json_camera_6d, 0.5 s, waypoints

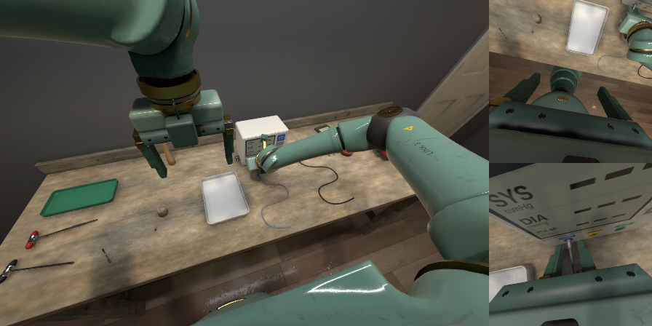R 46 2 718, -18 6 98, 96 -21 19, 28. L -88 0 301, 0 68 74, 96 -20 19, 110. Camera 1415, 0 -68 -74
{"right": {"position": [0.046, 0.002, 0.718], "rotation": [-0.217, -0.976, 0.020, 0.959, -0.209, 0.193], "gripper": 0.028}, "left": {"position": [-0.088, 0.000, 0.301], "rotation": [-0.275, -0.707, 0.652, 0.961, -0.202, 0.187], "gripper": 0.110}}

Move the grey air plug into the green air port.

{"right": {"position": [0.046, 0.002, 0.718], "rotation": [-0.217, -0.976, 0.019, 0.958, -0.210, 0.194], "gripper": 0.000}, "left": {"position": [-0.088, 0.000, 0.300], "rotation": [-0.275, -0.707, 0.651, 0.961, -0.202, 0.187], "gripper": 0.110}}
